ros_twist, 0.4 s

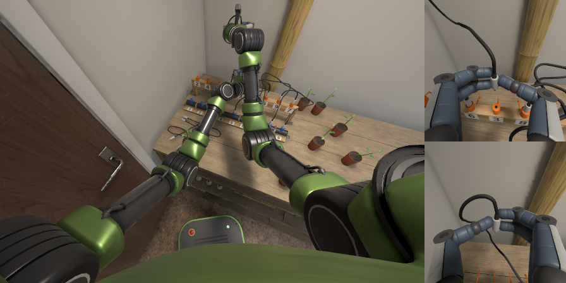R 854 -235 1260, 87 -43 -22, -42 -90 11, 5, tips 0 -11 128, 12 11 130, -12 12 130. L 764 -265 1095, 91 -38 -19, -40 -91 -13, 5, tips 0 11 127, 12 -11 129, -12 -12 130. Base. Camera 103 -10 1608, 50 -7 -86, -13 -99 0

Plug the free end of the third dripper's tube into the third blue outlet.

right_twist: {linear: {x: 0.000, y: -0.004, z: -0.009}, angular: {x: 0.00, y: -0.01, z: 0.00}}
right_gripper: {position: 0.000}
right_thumb: {thumb_x: 0.000, thumb_y: 0.000, thumb_z: 0.000}
right_index: {index_x: 0.000, index_y: 0.000, index_z: 0.000}
right_middle: {middle_x: 0.000, middle_y: 0.000, middle_z: 0.000}
left_twist: {linear: {x: -0.003, y: -0.002, z: -0.098}, angular: {x: -0.02, y: 0.01, z: -0.02}}
left_gripper: {position: 0.000}
left_thumb: {thumb_x: 0.000, thumb_y: 0.000, thumb_z: 0.000}
left_index: {index_x: 0.000, index_y: 0.000, index_z: 0.000}
left_middle: {middle_x: 0.000, middle_y: 0.000, middle_z: 0.000}
cmd_vel: {linear: {x: 0.000, y: 0.000}, angular: {z: 0.000}}
